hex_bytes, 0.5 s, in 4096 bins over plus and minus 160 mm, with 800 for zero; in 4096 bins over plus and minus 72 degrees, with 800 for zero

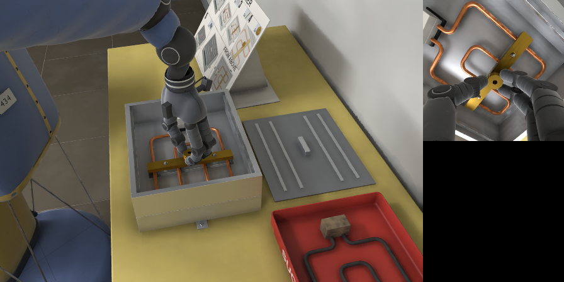R -84 657 733, 0 100 0, 70 0 -71, 19, tips 0 -21 175, 15 20 177, -15 20 177. Camera 1580, -3 65 76, 100 5 0

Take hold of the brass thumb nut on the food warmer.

81A80C8008017F9DA6FBB80085F7D58007A77E48007B37E8
